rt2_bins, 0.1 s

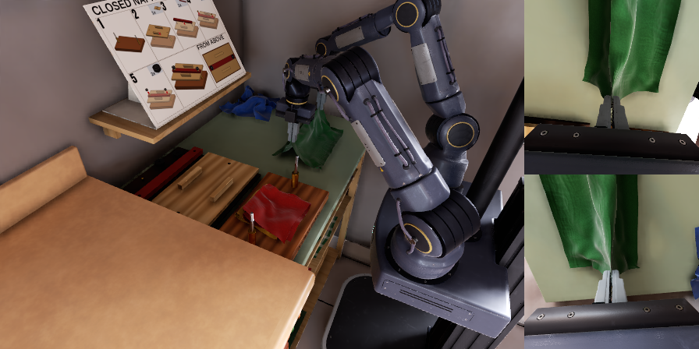R 491 -363 93, 3 -7 -100, 100 -1 3, 2. L 496 -104 94, 3 0 -100, -100 0 -3, 2. Base. Camera 161 797 680, 35 -71 -61, -89 -45 1

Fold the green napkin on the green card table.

0 134 128 137 129 127 128 251 133 128 137 128 126 128 254 128 128 128
